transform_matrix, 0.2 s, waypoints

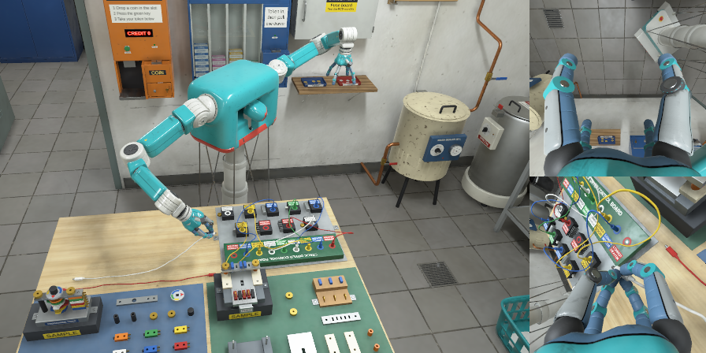R 349 -573 150, 45 48 -76, -55 -52 -65, 2, tips 0 -3 121, 13 0 121, 0 12 121, -5 0 123. L 327 426 424, 0 0 -100, 0 -100 0, 126, tips 0 73 123, 73 0 123, 0 -73 123, -73 0 123. Base. Camera 1132 -1393 1267, -45 66 -60, 81 59 4
right matrix: 0.707 -0.547 0.449 0.349 -0.707 -0.521 0.478 -0.573 -0.028 -0.655 -0.755 0.150; gripper: 0.002; thumb: 0.000 -0.003 0.121; index: 0.013 0.000 0.121; middle: 0.000 0.012 0.121; ring: -0.005 0.000 0.123
left matrix: 1.000 0.000 -0.001 0.327 0.000 -1.000 0.001 0.426 -0.001 -0.001 -1.000 0.424; gripper: 0.126; thumb: 0.000 0.073 0.123; index: 0.073 0.000 0.123; middle: 0.000 -0.073 0.123; ring: -0.073 0.000 0.123
base: 0.000 0.000 0.000

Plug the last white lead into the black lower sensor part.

right matrix: 0.812 -0.362 0.459 0.338 -0.567 -0.678 0.468 -0.555 0.142 -0.640 -0.755 0.168; gripper: 0.000; thumb: 0.000 0.017 0.105; index: -0.017 0.000 0.098; middle: 0.000 -0.017 0.098; ring: 0.029 0.000 0.091
left matrix: 1.000 0.000 0.000 0.327 0.000 -1.000 0.001 0.425 0.000 -0.001 -1.000 0.424
base: 0.000 0.000 0.001
